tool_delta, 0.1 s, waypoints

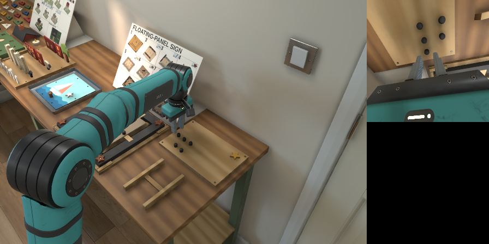R -18 786 851, 0 100 0, -71 0 -70, 26. Base. Camera 1642, 0 67 75, 100 0 0

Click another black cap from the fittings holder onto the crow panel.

R503498510500502500500 B501501500
